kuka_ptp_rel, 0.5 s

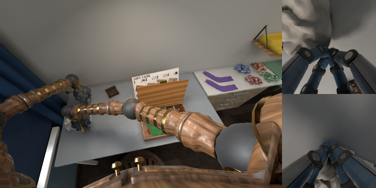R joints -31 51 -69 51 48 -80 10, 477 365 24, -2 -1 -100, 37 93 -1, 0, tips 0 -8 183, 10 1 184, 0 10 180, -12 -3 177. L joints 53 71 -110 83 72 -69 -105, 695 355 73, 0 0 -100, 79 61 0, 1, tips 0 9 181, 11 1 180, -1 -11 181, -9 -1 183. Torso joints 503. Base. Camera 108 -8 936, 55 -11 -83, -19 -98 0

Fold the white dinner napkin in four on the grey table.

R: PTP_REL {A1 2.12, A2 1.15, A3 -1.62, A4 4.78, A5 0.84, A6 -2.98, A7 2.24}
R: SET_middle({middle_x -0.5, middle_y 0.0, middle_z -0.9})
L: PTP_REL {A1 0.02, A2 -0.02, A3 -0.03, A4 0.05, A5 -0.06, A6 0.03, A7 0.06}
L: GRIP(0.0)
